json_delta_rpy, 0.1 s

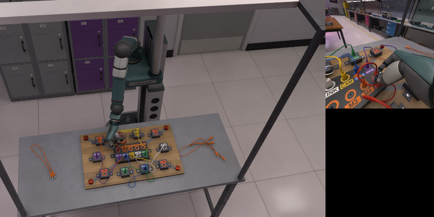R 252 551 67, -29 47 -83, 86 50 -2, 1, tips 14 35 124, 16 56 125, 7 45 64. Base. Camera 455 1681 1846, -24 -59 -77, -96 26 10

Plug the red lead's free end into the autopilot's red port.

{"arm": {"grip": 0.00}}
